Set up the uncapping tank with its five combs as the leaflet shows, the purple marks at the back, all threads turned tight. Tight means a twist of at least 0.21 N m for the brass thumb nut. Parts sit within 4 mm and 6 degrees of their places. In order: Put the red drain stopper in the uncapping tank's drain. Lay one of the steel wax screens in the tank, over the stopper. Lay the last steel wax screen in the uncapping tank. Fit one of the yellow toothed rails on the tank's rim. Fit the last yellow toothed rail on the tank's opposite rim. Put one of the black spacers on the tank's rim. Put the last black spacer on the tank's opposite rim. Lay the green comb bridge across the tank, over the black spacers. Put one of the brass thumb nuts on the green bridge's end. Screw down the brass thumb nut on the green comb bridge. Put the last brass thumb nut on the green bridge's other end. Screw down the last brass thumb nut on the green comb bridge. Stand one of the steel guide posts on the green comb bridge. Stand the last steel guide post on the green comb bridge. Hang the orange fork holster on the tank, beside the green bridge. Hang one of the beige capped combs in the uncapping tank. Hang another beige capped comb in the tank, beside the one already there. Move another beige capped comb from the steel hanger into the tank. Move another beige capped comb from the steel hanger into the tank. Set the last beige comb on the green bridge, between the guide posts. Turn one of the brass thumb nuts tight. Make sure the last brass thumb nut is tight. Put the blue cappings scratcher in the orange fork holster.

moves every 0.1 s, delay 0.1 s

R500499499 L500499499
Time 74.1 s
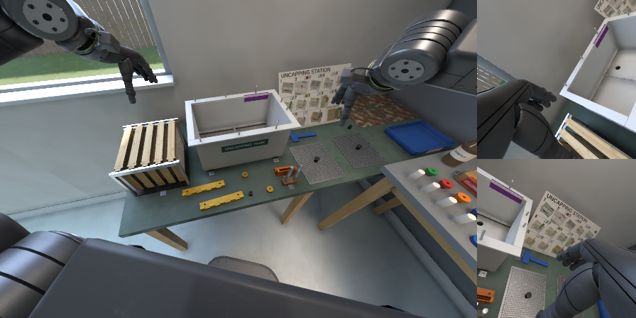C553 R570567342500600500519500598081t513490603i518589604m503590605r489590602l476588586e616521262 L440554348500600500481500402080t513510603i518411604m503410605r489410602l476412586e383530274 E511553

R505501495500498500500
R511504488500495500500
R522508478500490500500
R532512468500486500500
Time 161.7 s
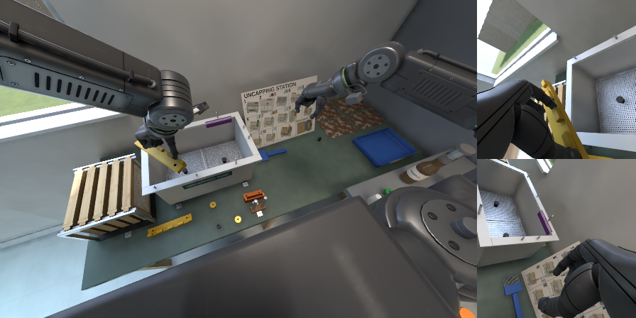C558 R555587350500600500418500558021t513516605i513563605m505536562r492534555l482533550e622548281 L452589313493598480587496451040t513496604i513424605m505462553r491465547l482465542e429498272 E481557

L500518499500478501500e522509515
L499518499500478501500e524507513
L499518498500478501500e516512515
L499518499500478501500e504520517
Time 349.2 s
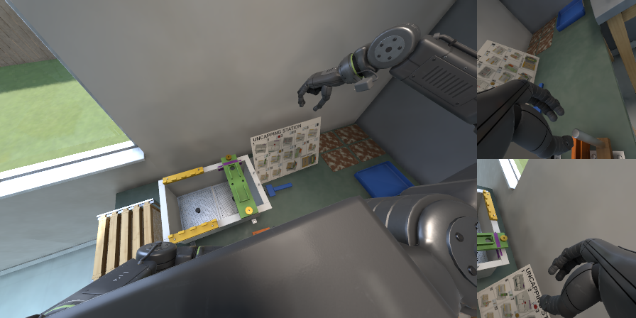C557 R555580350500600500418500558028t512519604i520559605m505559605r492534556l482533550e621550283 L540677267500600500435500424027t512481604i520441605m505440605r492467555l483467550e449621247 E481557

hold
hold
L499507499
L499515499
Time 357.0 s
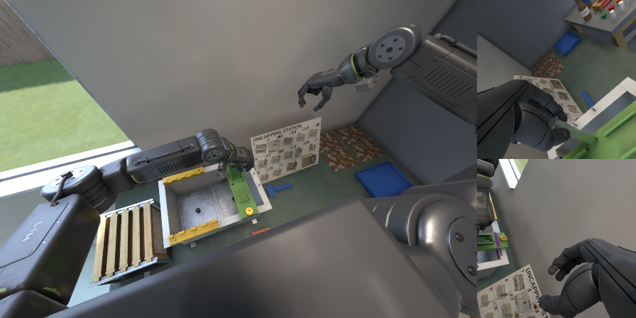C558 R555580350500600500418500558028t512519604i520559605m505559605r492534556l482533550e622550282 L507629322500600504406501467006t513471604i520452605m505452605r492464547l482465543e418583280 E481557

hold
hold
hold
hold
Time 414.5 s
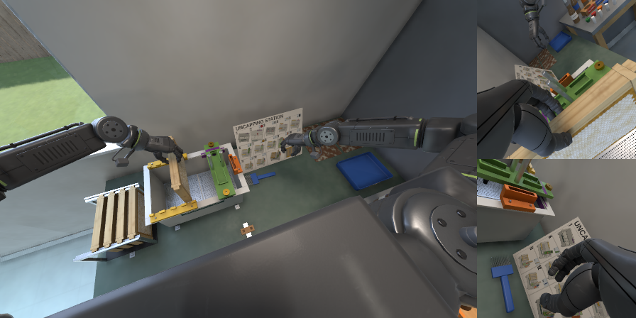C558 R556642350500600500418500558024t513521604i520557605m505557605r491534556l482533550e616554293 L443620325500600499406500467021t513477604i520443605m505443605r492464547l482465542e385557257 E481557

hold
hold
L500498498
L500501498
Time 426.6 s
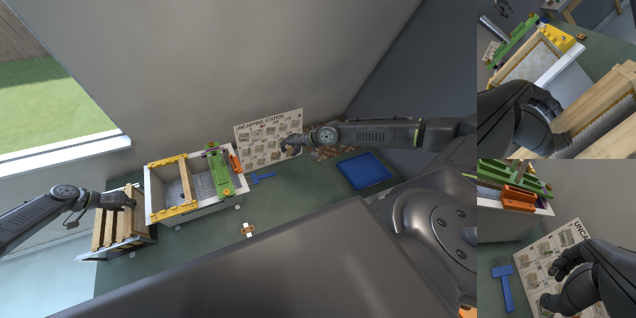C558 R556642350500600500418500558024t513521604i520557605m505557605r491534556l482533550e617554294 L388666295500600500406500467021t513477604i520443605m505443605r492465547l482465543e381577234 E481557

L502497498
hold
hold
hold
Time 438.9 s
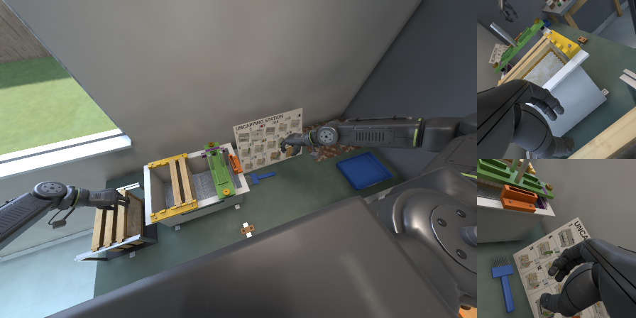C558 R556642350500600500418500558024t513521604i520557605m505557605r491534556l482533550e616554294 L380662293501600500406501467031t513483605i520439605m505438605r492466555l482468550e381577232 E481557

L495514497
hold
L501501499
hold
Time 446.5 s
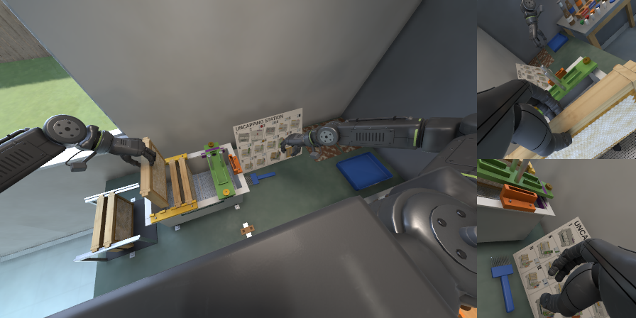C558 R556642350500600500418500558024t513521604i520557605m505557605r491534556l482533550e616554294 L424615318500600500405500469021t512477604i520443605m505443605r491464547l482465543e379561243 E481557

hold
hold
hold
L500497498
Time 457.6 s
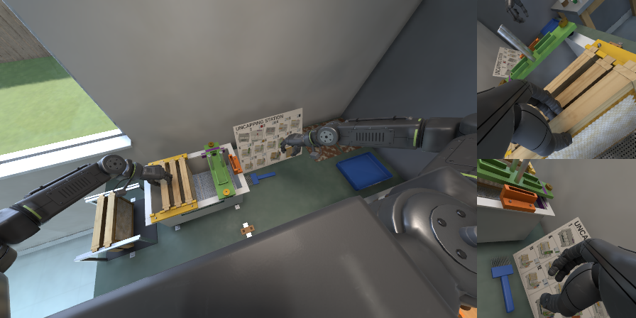C558 R556642350500600500418500558024t513521604i520557605m505557605r491534556l482533550e616554294 L423655318500600500406500465021t512477604i520443605m505443605r491464547l482465543e386579247 E481557

hold
L501497500
hold
hold
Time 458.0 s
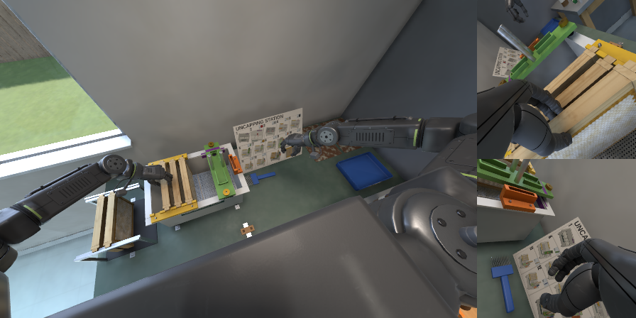C558 R556642350500600500418500558024t513521604i520557605m505557605r491534556l482533550e616554294 L424655318500600500406500465021t512477604i520443605m505443605r491464547l482465543e386579247 E481557

L501498499
L500500498
L500502498
L500502498
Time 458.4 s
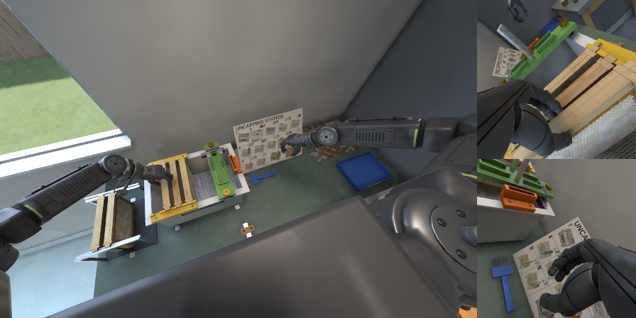C558 R556642350500600500418500558024t513521604i520557605m505557605r491534556l482533550e616554294 L424655318500600500406500465021t512477604i520443605m505443605r491464547l482465543e386579247 E481557

L501502499
L501502499
hold
L500497499
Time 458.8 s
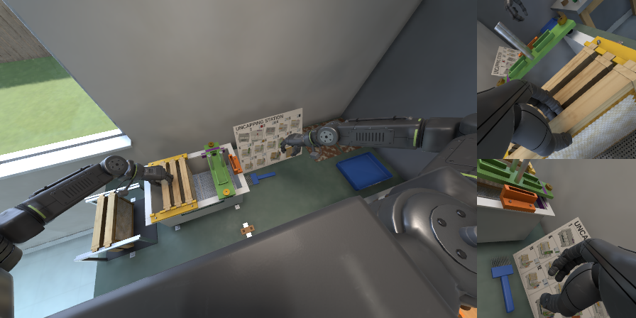C558 R556642350500600500418500558024t513521604i520557605m505557605r491534556l482533550e616554294 L424657319501600500406501465021t512477604i520443605m505443605r491464547l482465543e387580248 E481557

hold
hold
hold
hold
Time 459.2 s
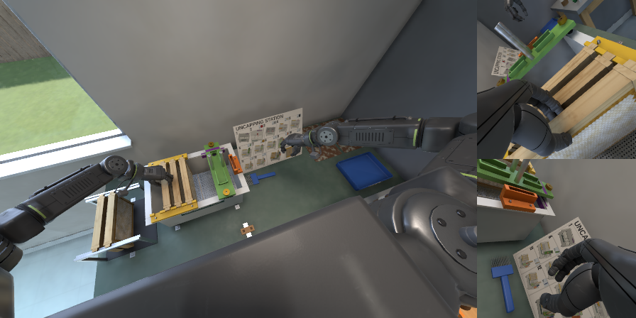C558 R556642350500600500418500558024t513521604i520557605m505557605r491534556l482533550e616554294 L424657318501600500406501465021t512477605i520443605m505443605r491464547l482465543e387580248 E481557

hold
hold
hold
hold
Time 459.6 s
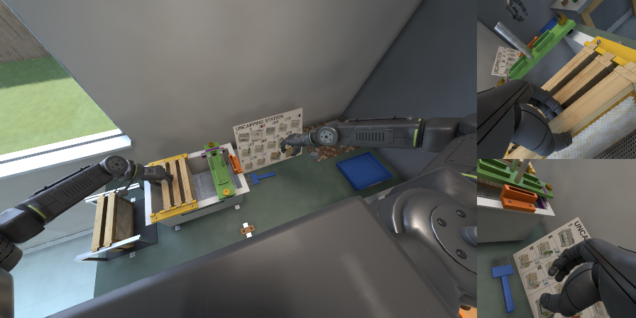C558 R556642350500600500418500558024t513521604i520557605m505557605r491534556l482533550e616554294 L423657318501600500406501465021t512477605i520443605m505443605r491464547l482465543e387580248 E481557

L501498499
L502498499t504473489
L503498499
hold
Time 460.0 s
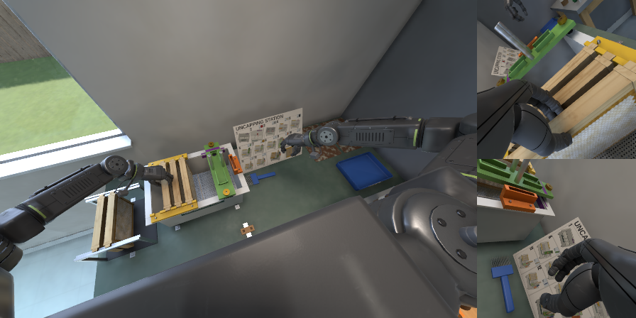C558 R556642350500600500418500558024t513521604i520557605m505557605r491534556l482533550e616554294 L424657319501600500406501465021t513477605i520443605m505443605r491464547l482465543e387580248 E481557

L503498499
L503498500
hold
L502499499
L501500498
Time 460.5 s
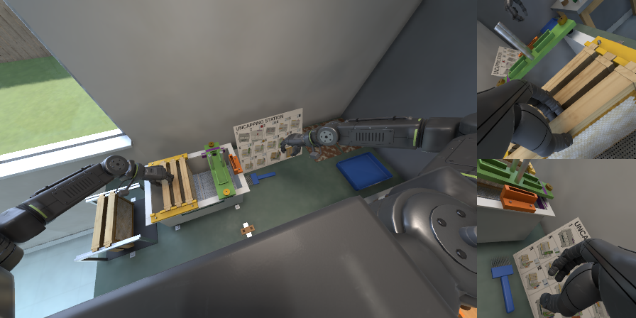C558 R556642350500600500418500558024t513521604i520557605m505557605r491534556l482533550e616554294 L424657319501600500406501465021t513478605i520444605m505444605r491464547l482465543e387580248 E481557

L499501498
L499502498
hold
L500497499500500500500
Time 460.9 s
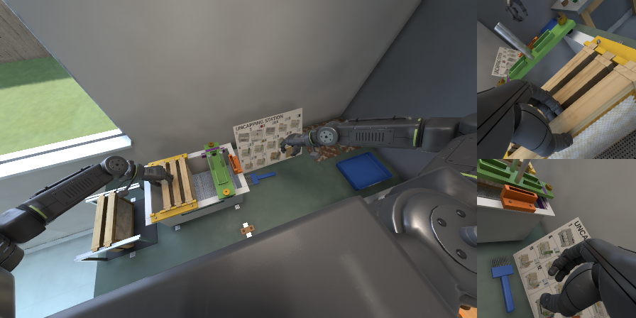C558 R556642350500600500418500558024t513521604i520557605m505557605r491534556l482533550e616554294 L423657319501600501406501465021t513478605i520444605m505444605r491464547l482465543e387581248 E481557

hold
hold
L501497499500500501500
hold
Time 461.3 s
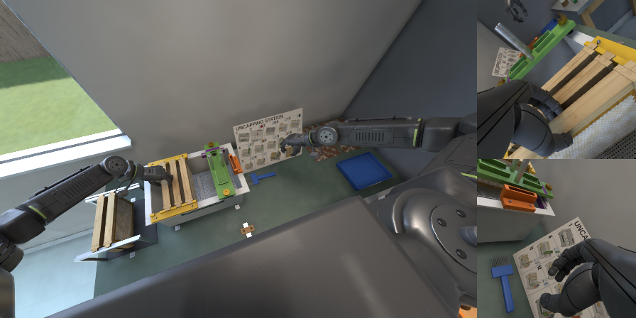C558 R556642350500600500418500558024t513521604i520557605m505557605r491534556l482533550e616554294 L424657318501600501406501466021t513478605i520444605m505444605r491464547l482465543e387580247 E481557

hold
hold
L500498499499500501500
hold
L501498499
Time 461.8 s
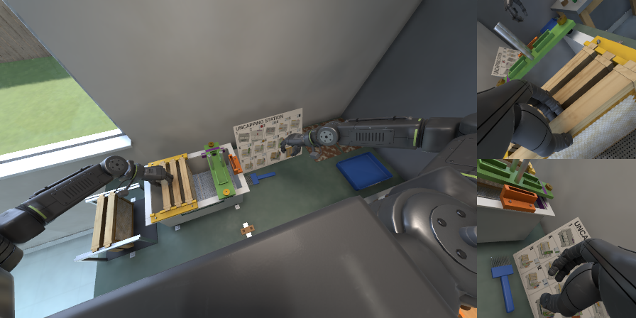C558 R556642350500600500418500558024t513521604i520557605m505557605r491534556l482533550e616554294 L424657318500600500406500466021t513478605i520444605m505444605r491464547l482465543e387580248 E481557

hold
L502499499
L503499499
hold
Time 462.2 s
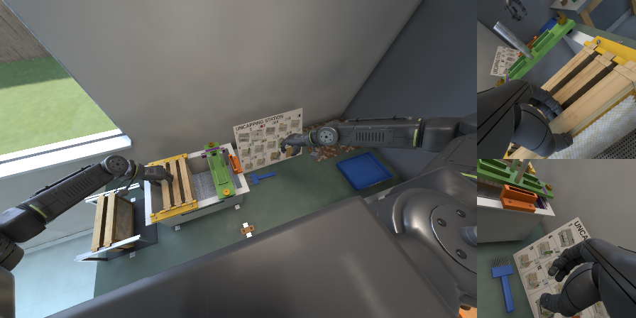C558 R556642350500600500418500558024t513521604i520557605m505557605r491534556l482533550e616554294 L424657319500600500406500466021t513478605i520444605m505444605r491464547l482465543e387580248 E481557

L504499500
Lt503472489i499512496m499511495
hold
L501500499
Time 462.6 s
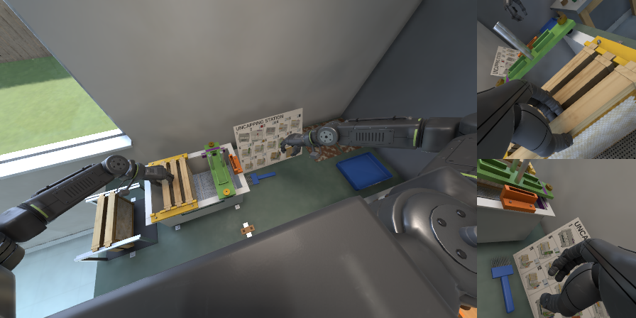C558 R556642350500600500418500558024t513521604i520557605m505557605r491534556l482533550e616554294 L424657319500600500406500466021t513479605i520445605m505445605r491464547l482465543e388580249 E481557

L499501498
L499502498
L499503499
L500497499500500500500
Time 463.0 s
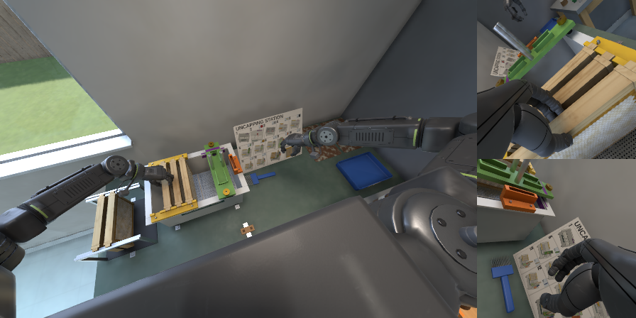C558 R556642350500600500418500558024t513521604i520557605m505557605r491534556l482533550e616554294 L424657319501600500406501466021t513478605i520445605m505445605r491464547l482465543e387581248 E481557

hold
hold
hold
hold
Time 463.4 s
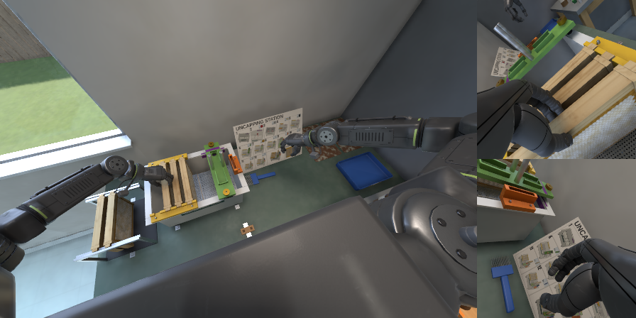C558 R556642350500600500418500558024t513521604i520557605m505557605r491534556l482533550e616554294 L424657318501600500406501466021t513478605i520444605m505444605r491464547l482465543e387581248 E481557

hold
hold
hold
L500497500
hold
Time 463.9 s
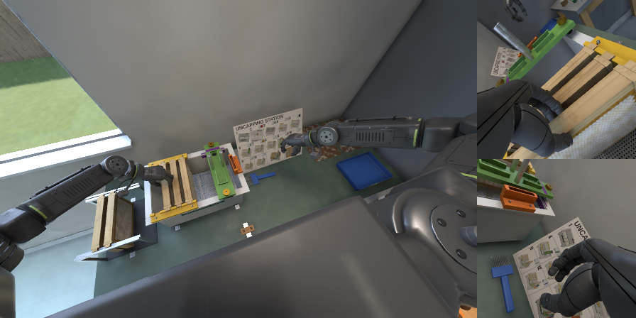C558 R556642350500600500418500558024t513521604i520557605m505557605r491534556l482533550e616554294 L424657318501600500406501466021t513478605i520444605m505444605r491464547l482465543e387581248 E481557

L501498500
L502498500
L503498500
L503498500
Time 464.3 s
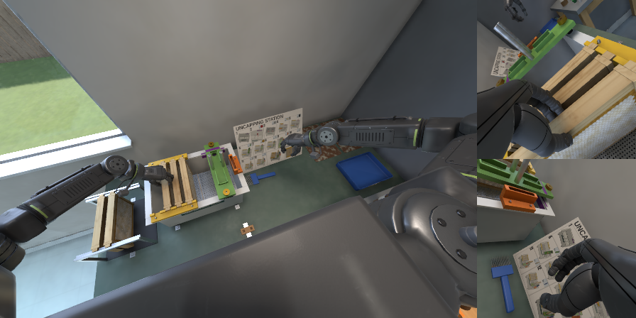C558 R556642350500600500418500558024t513521604i520557605m505557605r491534556l482533550e616554294 L424657319501600500406501466021t513478605i520444605m505444605r491464547l482465543e388581248 E481557

L504498500m500510496
hold
hold
L501499499
L500500498
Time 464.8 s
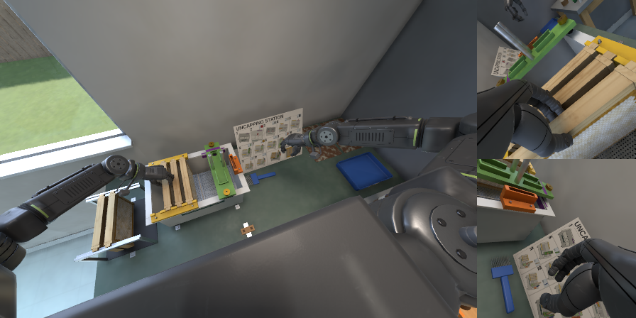C558 R556642350500600500418500558024t513521604i520557605m505557605r491534556l482533550e617554294 L424657319501600500406501466021t513478605i520445605m505445605r491464547l482465543e388581248 E481557

L499501498
L500502498
L500502498
L500502498499500501500
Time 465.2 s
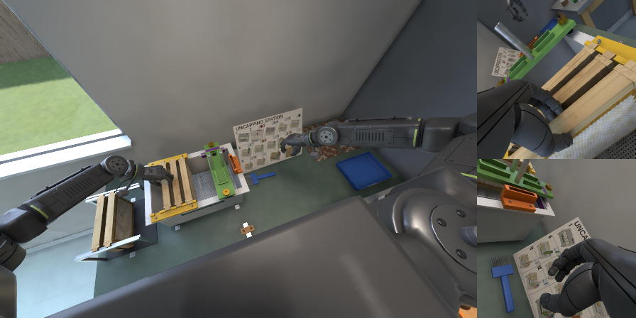C558 R556642350500600500418500558024t513521604i520557605m505557605r491534556l482533550e616554294 L424657319501600501406501466021t513478605i520444605m505444605r491464547l482465543e387581248 E481557

L500497499500500501500
hold
hold
hold
hold
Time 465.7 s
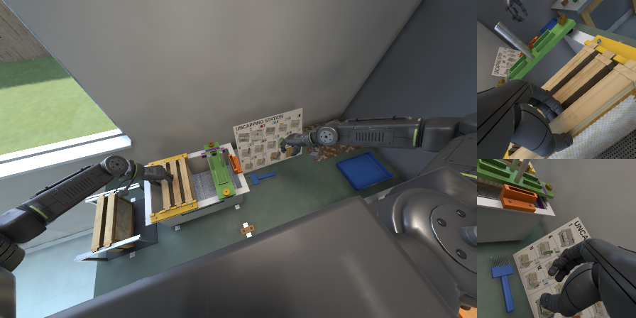C558 R556642350500600500418500558024t513521604i520557605m505557605r491534556l482533550e616554294 L424657319501600501406501466021t513478605i520444605m505444605r491464547l482465543e387581248 E481557

hold
L500500498499500500500t501482495i499507498m499507498
Lt500497500i500501500m500501500
Lt500501500i500499500m500499500
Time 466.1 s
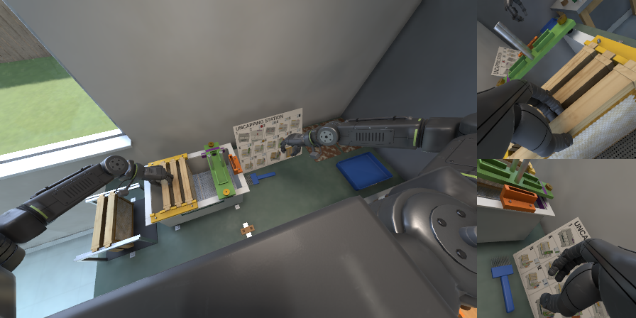C558 R556642350500600500418500558024t513521604i520557605m505557605r491534556l482533550e616554294 L424657319501600500406501466023t513479605i520444605m505444605r491464547l482465543e387581248 E481557

Lt500501500i500499500m500498500
Lt500501500i500498500m500497500
Lt500502500i500497500m500496500
Lt500503499i500497500m501494500
Li500499500
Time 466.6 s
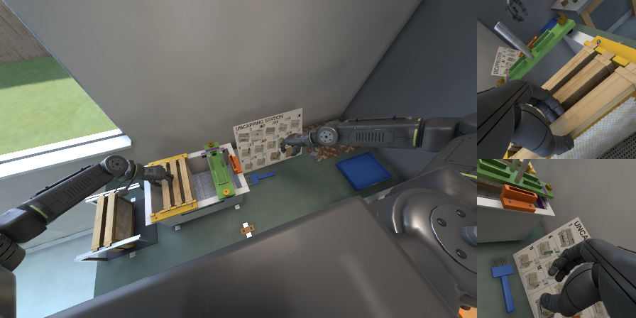C558 R556642350500600500418500558024t513521604i520557605m505557605r491534556l482533550e616554294 L423657319501600500406501466028t512482605i520440605m505442605r491464547l482465543e387581248 E481557

L501500499m501494501
Lm500494501
L501497499m500493501
L501490499
L501481499m500493501
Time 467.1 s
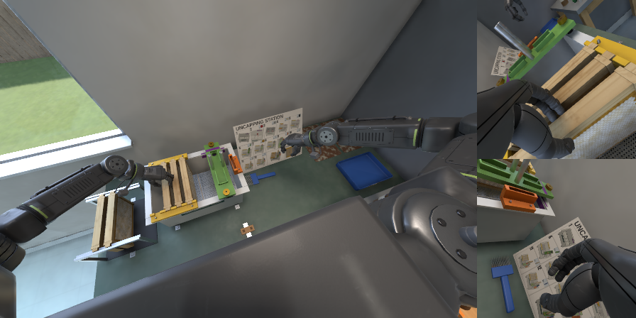C558 R556642350500600500418500558024t513521604i520557605m505557605r491534556l482533550e616554294 L423656319501600500406501465031t512484604i520440605m505439604r491464547l482465543e387580248 E481557

L501470499m500498501r500500501l500500501
L500466498m500504500r500502503
L499469498t500499501i500499500r500503504l501502504
L499478498r500501504l500501503
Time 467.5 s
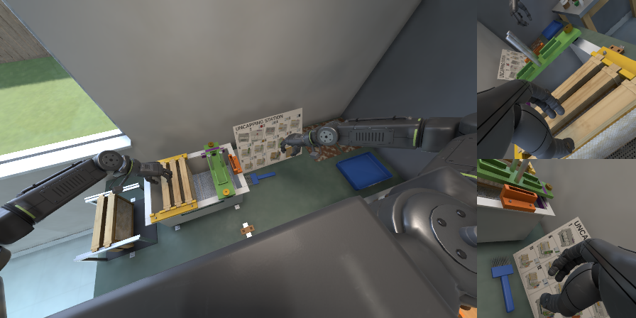C558 R556642350500600500418500558024t513521604i520557605m505557605r491534556l482533550e616554294 L424646319500600500406500466032t512484604i520440605m505437605r492465549l481465544e384575246 E481557

L500487499r500500503l501502503
L500495500500500500500t500499500r500500502l501501502
Lr500500502l501501502
hold
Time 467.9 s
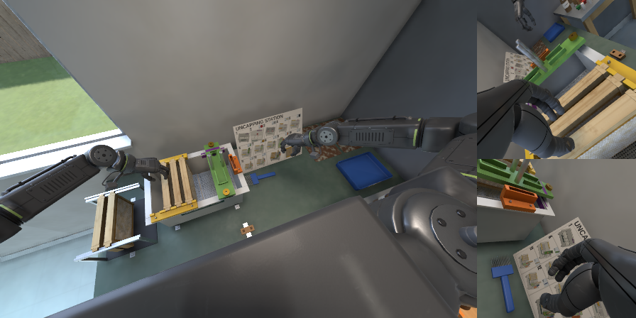C558 R556642350500600500418500558024t513521604i520557605m505557605r491534556l482533550e616554294 L423642319500600500406500466031t512483605i520439605m505439605r492466553l482468548e383574246 E481557

Lr500500502l500500501
L500499498l500500501
hold
Lr500500501 B500507500
B500521499
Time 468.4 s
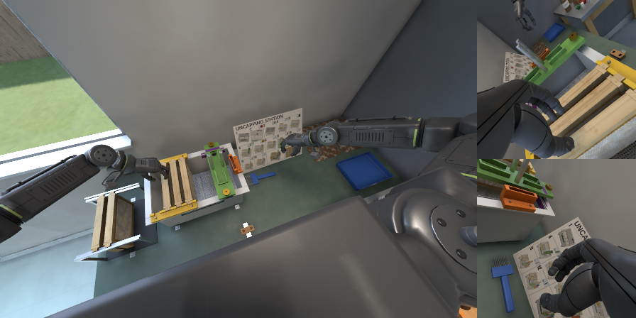C558 R556643350500600500418500558024t513521604i520557605m505557605r491534556l482533550e615554294 L423642319500600500406500466030t512482605i520439605m505439605r492466555l482468550e382574245 E481557

B500534498
B499537498
B499530499
B500515500
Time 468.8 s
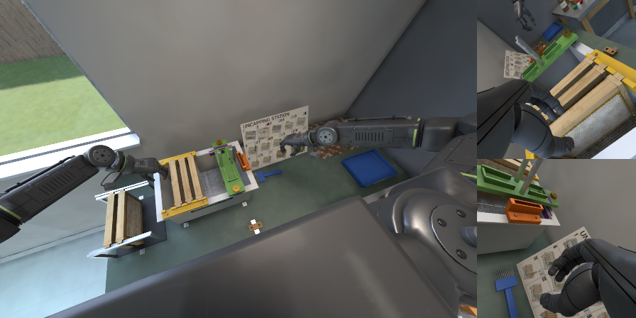C557 R556642350501600500418500558024t513521604i520557605m505557605r491534556l482533550e618554295 L424642319501600500406501465030t512482605i520439605m505439605r492466556l482468550e385574246 E481557

hold
hold
hold
hold
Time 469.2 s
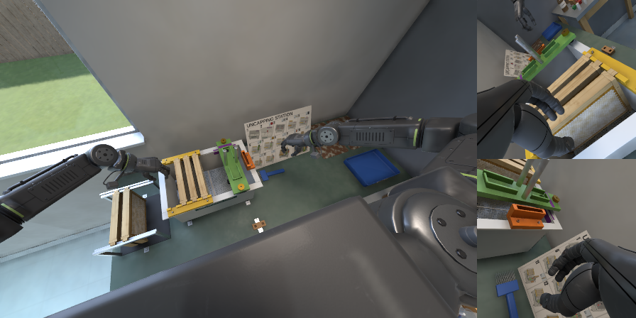C558 R556643350499600500418500558024t513521604i520557605m505557605r491534556l482533550e614554293 L423642319500600500406500466030t512482605i520439605m505439605r492466556l482468550e381574245 E481557

hold
hold
hold
hold
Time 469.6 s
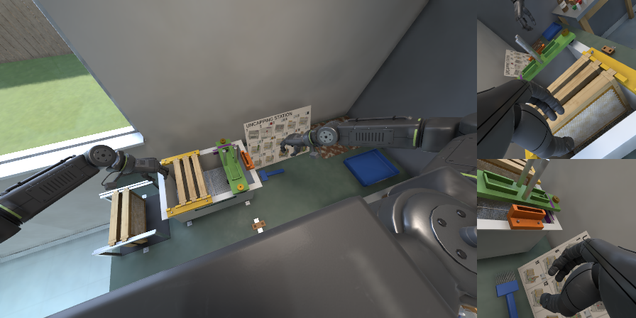C557 R556642350500600500418500558024t513521604i520557605m505557605r491534556l482533550e617554295 L424642319501600500406501466030t512482605i520439605m505439605r492466556l482468550e384574246 E481557

hold
hold
hold
L492503494
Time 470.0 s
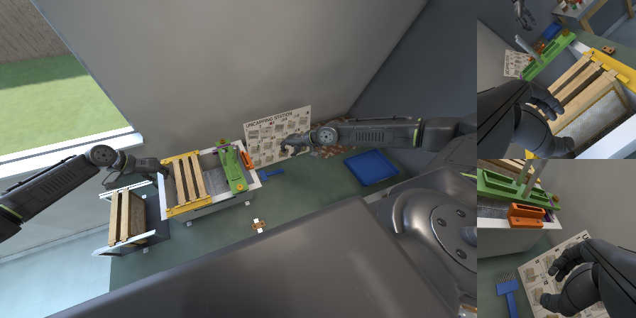C558 R556642350500600500418500558024t513521604i520557605m505557605r491534556l482533550e615554294 L423642319500600500406500466030t512482605i520439605m505439605r492466556l482468550e383574245 E481557

L485506490
L475512483
L467516478
L459519474
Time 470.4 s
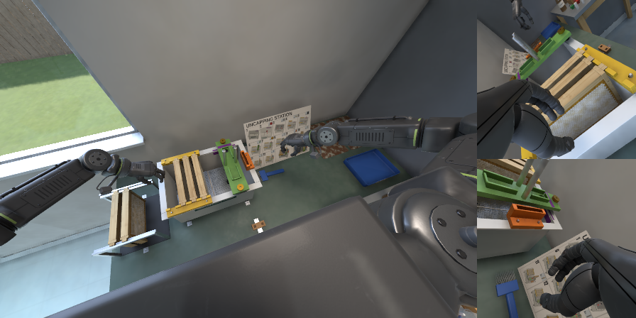C558 R556642350500600500418500558024t513521604i520557605m505557605r491534556l482533550e616554294 L416646314500600500406500466030t512482605i520439605m505439605r492466556l482468550e382575241 E481557

L455521472
L453522471
L454522470e497502485
L454522470
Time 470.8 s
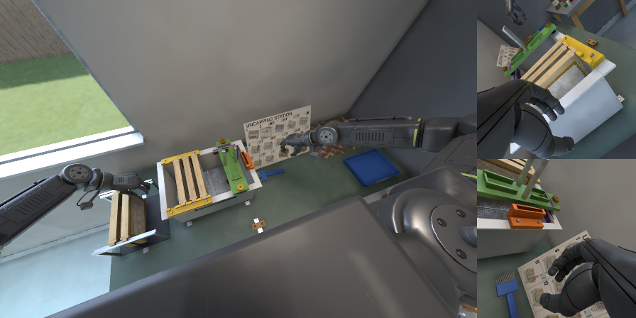C558 R556642350500600500418500558024t513521604i520557605m505557605r491534556l482533550e616554294 L400654304501600500406501466030t512482605i520439605m505439605r492466556l482468550e380576233 E481557

L455522471
L457521473
L462520476
L474519483
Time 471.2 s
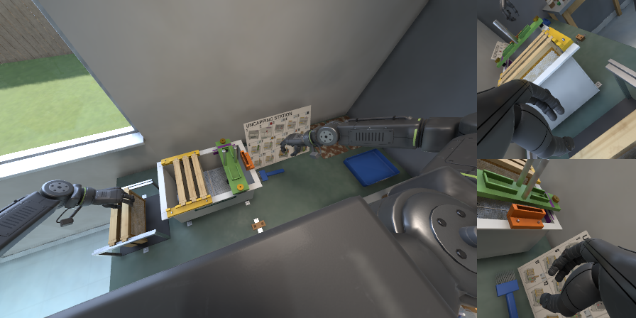C558 R556642350500600500418500558024t513521604i520557605m505557605r491534556l482533550e616554294 L384661295501600500406501466030t512482605i520439605m505439605r492466556l482468550e381579230 E481557

L487518491
L497513497
L500506499
hold
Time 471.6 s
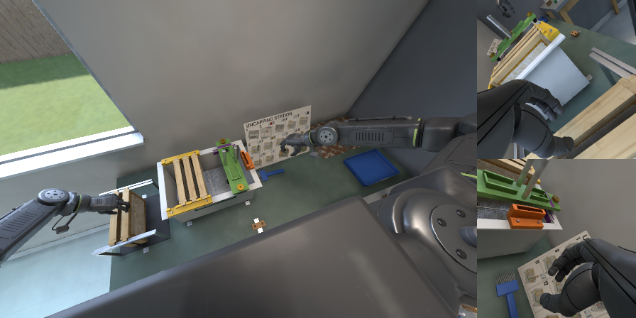C558 R556642350500600500418500558024t513521604i520557605m505557605r491534556l482533550e616554294 L381667293501600500406501466030t512482605i520439605m505439605r492466556l482468550e382582231 E481557

hold
L500506499
L501514499500501501500
L501519499
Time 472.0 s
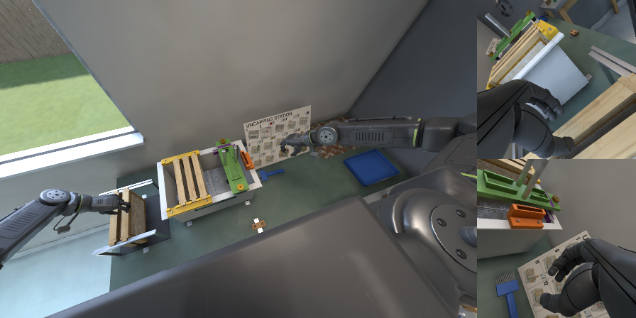C558 R556642350500600500418500558024t513521604i520557605m505557605r491534556l482533550e616554294 L381669293500600500406500466030t512482605i520439605m505439605r492466556l482468550e383583233 E481557

L501519500
L500512500
hold
Lt500501500
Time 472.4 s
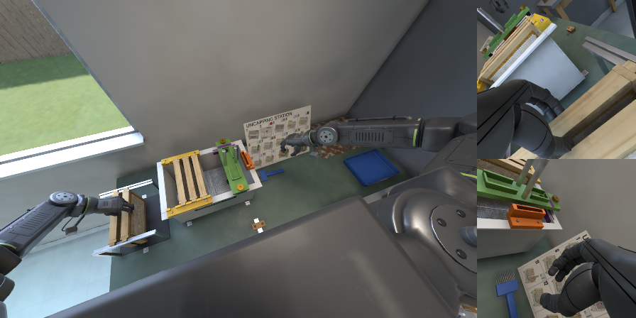C558 R556642350500600500418500558024t513521604i520557605m505557605r491534556l482533550e616554294 L381674293500600500406500466030t512482605i520439605m505439605r492466556l482468550e385586235 E481557

hold
Lt500494500i499505500m500505500
hold
Li500506500m500505500
Lt501495499i500503499m500502499
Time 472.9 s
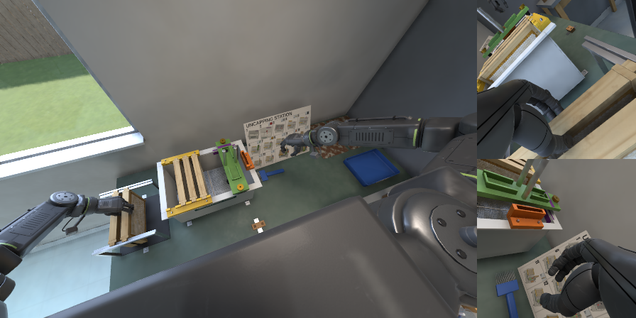C558 R556642350500600500418500558024t513521604i520557605m505557605r491534556l482533550e616554294 L381674293500600500406500466024t512479605i520442606m505442606r492466556l482468550e385586235 E481557

Lt501484495i499508498m500507497r500500498l500499499
Lt503474490i498512496m499511495l501500498
Lt503472489i498514496m499513495r500500497l501500498
Li498516495m499514495l501500498
Lt503473489r500500498l500500498
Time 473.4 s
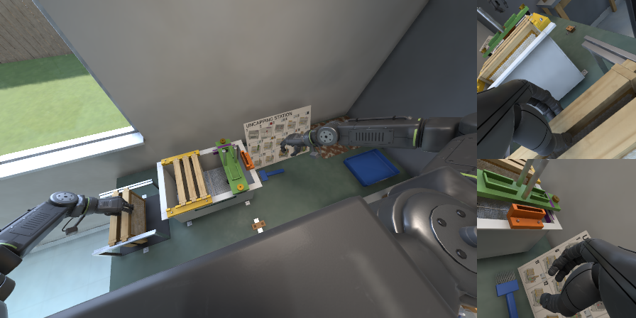C558 R556642350500600500418500558024t513521604i520557605m505557605r491534556l482533550e616554294 L381674293500600500406500466021t512477604i520443605m505443605r492466552l483467547e386586235 E481557

L501497499r500500498l500500498
L500493499r500500498l500500498
L500487499e494490496
L500480499i498515495r500500498l500499498e491486494
L501477499e491485493
